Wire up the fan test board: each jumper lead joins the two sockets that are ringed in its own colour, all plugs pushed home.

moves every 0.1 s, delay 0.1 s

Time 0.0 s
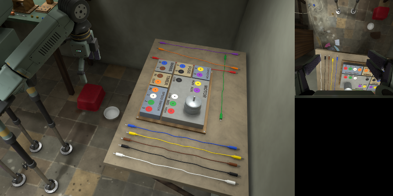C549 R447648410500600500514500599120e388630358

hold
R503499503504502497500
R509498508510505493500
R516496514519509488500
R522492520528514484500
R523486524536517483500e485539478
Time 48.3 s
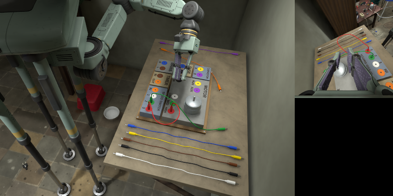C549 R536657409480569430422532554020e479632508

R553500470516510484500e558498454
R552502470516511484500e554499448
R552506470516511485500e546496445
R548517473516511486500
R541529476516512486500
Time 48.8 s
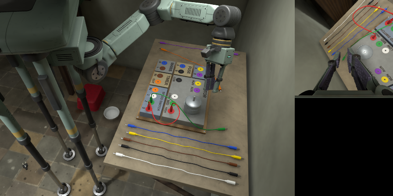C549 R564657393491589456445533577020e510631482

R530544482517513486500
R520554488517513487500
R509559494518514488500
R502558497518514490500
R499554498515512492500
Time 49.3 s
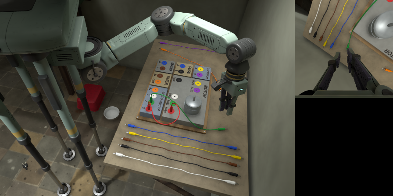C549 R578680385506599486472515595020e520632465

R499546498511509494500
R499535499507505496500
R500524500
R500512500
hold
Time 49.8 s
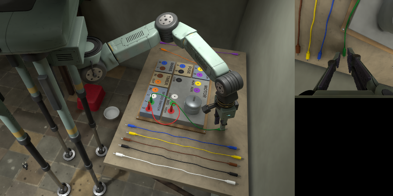C549 R578702384514599502487499599020e523637461

hold
hold
R500507502500503499500
R500514502499505499500
R500515502
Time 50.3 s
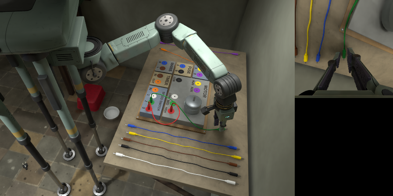C549 R578705385515599502489500599020e523637461

R500512501500501500500
R500508500
R500505500500500500480
hold
hold
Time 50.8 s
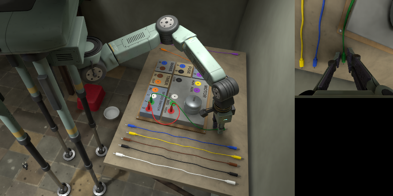C549 R577709385515599501491500600017e524640462

R500502499
hold
hold
R500500499
R499491500
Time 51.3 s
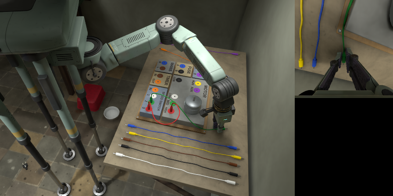C549 R578710385515599501491500600011e524640462

R499480502499500501500
R498466504494502507500
R498457505488504514500
R498449507485502517500
R498446509483498517500
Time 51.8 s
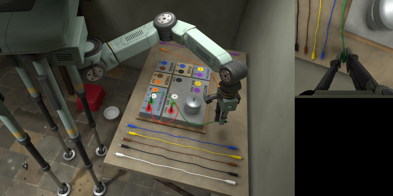C549 R577694387502599489494511599011e522638465

R495446510483494515500
R491447514484491515500
R484450521485489516500e489496520
R478456527486487517500e484497528
R472465534488486518500e478503537
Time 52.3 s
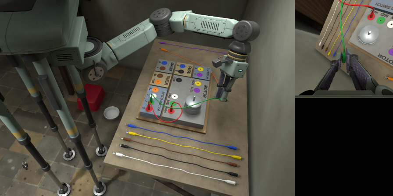C549 R571666395479589459473535590011e518638473

R467476539489485520500e474510543
R465488541489484522500e468517547
R464496541489483523500
R462505536490483523500
R461512529490483523500
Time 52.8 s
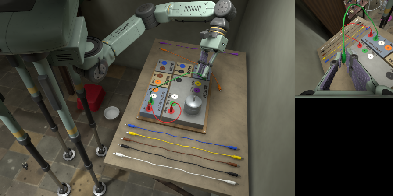C549 R553657416467567434435534568011e502644497

R462523518489483524500e453536538
R465532506488483524500e454540531
R471539495487483524500
R478541489487485522500
R484542488490489517500e471540509
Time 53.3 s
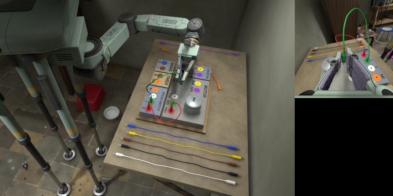C549 R535675420470532410406508534011e474670517

R489539490493493511500
R493531494497496505500
R496523496
R498513498
R499504499
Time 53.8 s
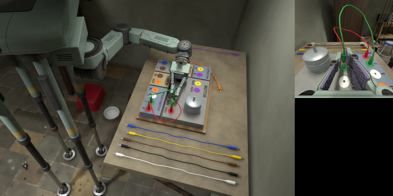C549 R531689416474523406404501527011e468681518

hold
hold
hold
hold
hold
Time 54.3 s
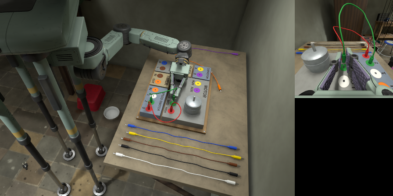C549 R531689416474523406404501527011e468681518

hold
R500504500500500502500
R500508499501500504500
R500508499
R500507500
R500505501
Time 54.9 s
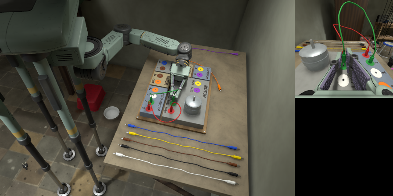C549 R531692416473523407404497527011e468682517

R500505501
R500505501
R501507501
R501509501
R500509501
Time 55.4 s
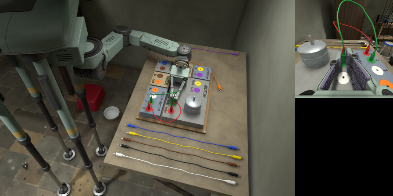C549 R531694416473522406404497527011e468683517

R500510501
R500511501e500499500
Re501497500
hold
R500505500
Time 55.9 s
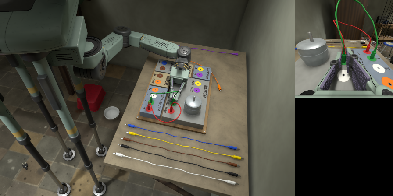C549 R531696417473521406404498527011e468685517

R500502500
R500501500
hold
hold
R500500500
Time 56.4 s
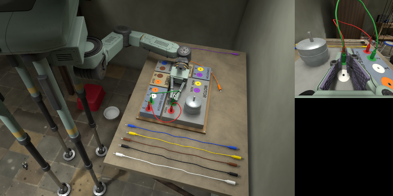C549 R531696416473522406404497527011e468684517

R500499500500500500510
R500499500500500500509
R500499500
hold
R500499501
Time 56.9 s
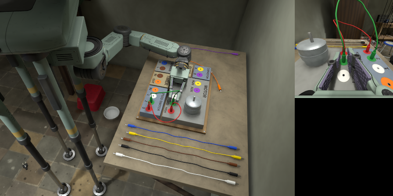C549 R531696417473523406404497527020e468684517

R502493507
R504484512501500499500
R505470511502502496500
R505457505504503491500e510468502
R506449495507504486500
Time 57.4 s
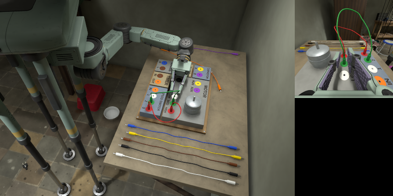C549 R533686421473526407404501529020e468679518

R507445486508505482500
R511450475509507481500e531456488
R516459465509508480500e538456481
R520472455509508480500e542459474
R523484450509508480500e543463468
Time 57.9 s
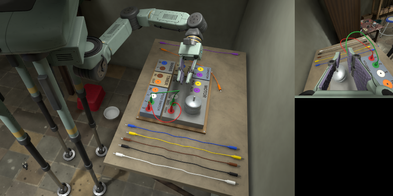C549 R540660406476552418415529544020e487652510

R524493448509509481500
R524497446510509481500
R524500447510509482500
R524500447510511482500e535471449
R525500447511512482500e532472443
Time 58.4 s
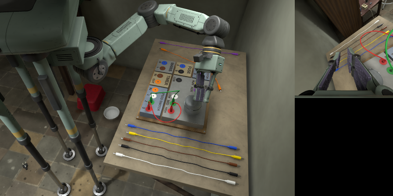C549 R551657380482572432436544563020e505638492

R525500448512511483500e532485439
R525500447512512483500e532495433
R525501446512512484500e528498428
R524505448512512485500e519496428
R524510449512513485500e514501426
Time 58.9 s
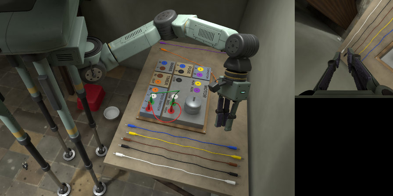C549 R564656351492588453467542584020e522631456

R522522452513514485500e509507429
R519536459514514486500
R513547472514515487500
R508555484514516488500
R504559493515516489500
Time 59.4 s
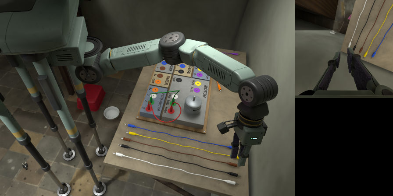C549 R573672330505597476502524597020e526633422

R501557497515515490500
R500552499512513491500
R500542500508509494500
R500532501505505497500
R500522500
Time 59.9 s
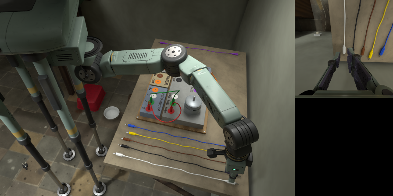C549 R573699328517598495526501596020e527642415

R500512500
hold
hold
R500506501500501500500
R500512501500503501500
R500514501
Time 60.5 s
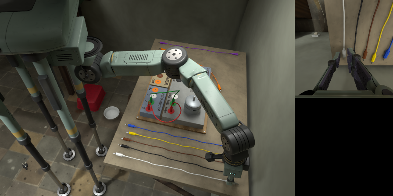C549 R573704328517598495527500596020e528645415

R500511500
R500508500
R500505500500500500480
hold
hold
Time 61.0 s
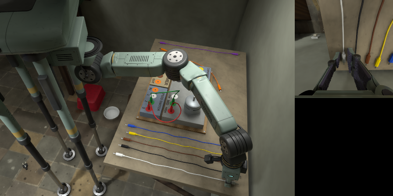C549 R573709328516599495529500596020e529647415

hold
hold
R500501500
R500499500
R500491500
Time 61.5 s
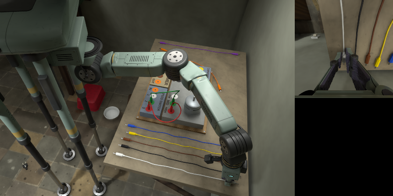C549 R573710329516599495529500596011e529647415

R500479502499501500500
R500466509495502504500
R501458519491503508500
R502459533488502510500
R500464545487500511500
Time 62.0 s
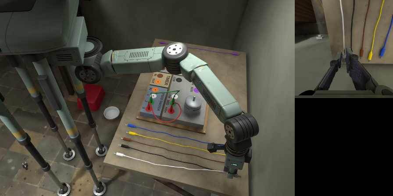C549 R574696333511599488532508594011e529643422

R500468552487495512500
R500471554488492513500
R500473554488489514500
R500474553488488515500
R501474553489488517500
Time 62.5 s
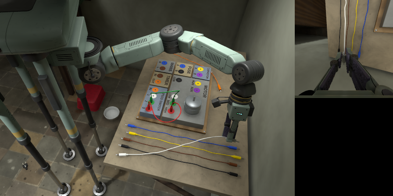C549 R574679359493593464517536592011e527643453

R500474553490487519500
R498477552492487519500e487504533
R494479553492486520500
R487483552492484522500
R480490548492484523500
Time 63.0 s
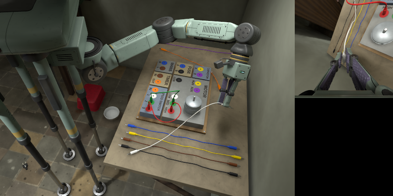C549 R573665388476579444480552583011e520647474

R472496545492483524500
R466503541492483524500e463523549
R462508535493484525500
R460512531493484526500
R461516527493485526500
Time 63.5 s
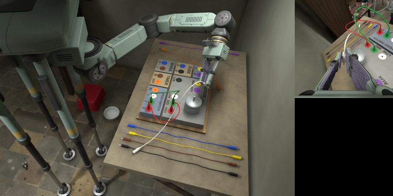C549 R557664411467557425435544562011e503658499

R462521526492484528500
R467526522492484528500e448534527
R473531518492485526500
R480534513494489520500
R486534509496494513500
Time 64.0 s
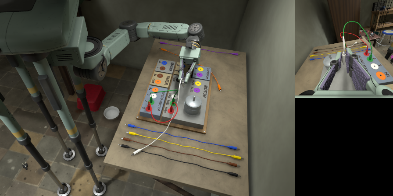C549 R537678425472527408405508531011e471680517

R491530506499497506500
R494522503
R497512502
hold
hold
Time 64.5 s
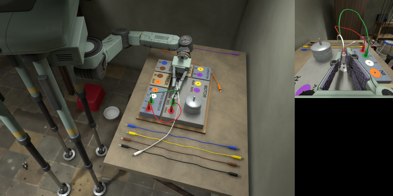C549 R534689427474523406404501527011e466687517

hold
hold
hold
R500503499e500499500
R500507499499500500500e499501500
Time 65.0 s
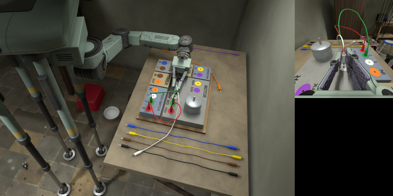C549 R534689427474523406404501527011e466687517

R500508500
R501506500
R500504500
R500503500
R500502501
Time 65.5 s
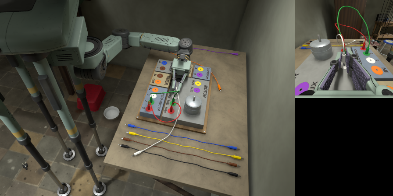C549 R534692427474522406404501527011e466688517

hold
hold
hold
R501503501
R501507502
R501510502
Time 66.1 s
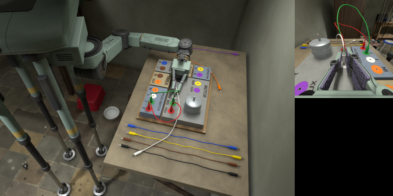C549 R534693427474522406404501527011e466688517

R501511501
R501510500
R501511500
R501510499
hold
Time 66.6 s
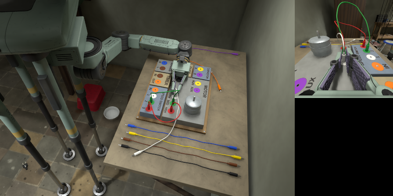C549 R534696428474520406404501527011e465690516

R501504499
R501501499
R501500500
hold
hold
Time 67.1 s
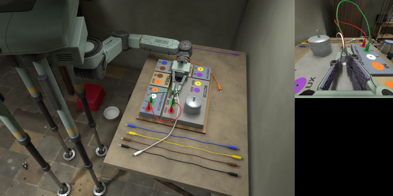C549 R534696427473522406404500527011e465690516

R501499500
R501499500500500500510
R501498500500500500509
hold
hold
R500499501
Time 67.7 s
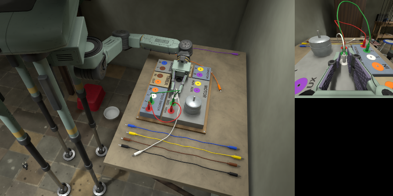C549 R534695428473522406404500527020e466689516

R501493507
R503486512501499500500
R503476511506497505500
R501468507512495512500e501454509
R498465501518492517500e499438509
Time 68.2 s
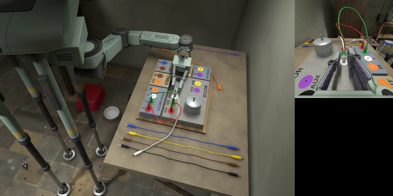C549 R535689431475525406403496525020e465684518

R497464496522490521500
R495463491523488522500
R493464487523486522500e497423491
R490466482522485521500
R486468475522485521500e501441482
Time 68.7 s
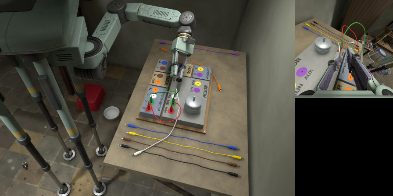C549 R533670429478552417410456496020e465646518

R482474467521486520500e509460482
R479482461520486519500e515473483
R477490457520485518500e520477481
R475496454520485516500e524480479
R472499451519485514500e530484477
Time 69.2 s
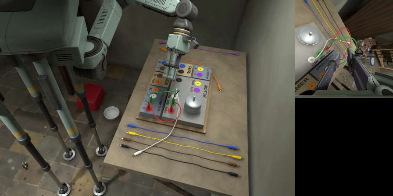C549 R523658410475574437437438452020e470623508

R471499449518485511500e535488475
R472499449516485509500e538490471
R471500448515485507500e540491465
R471503449514484506500e539491460
R471508448514482505500e539492454
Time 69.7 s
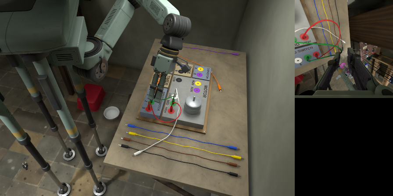C549 R506657380475588459470453417020e494614487

R475522456514481504500e536497454
R479535464513479502500e534502455
R487545475514478501500e529505461
R492551486515477500500e525508463
R497553494515476500500e523512467
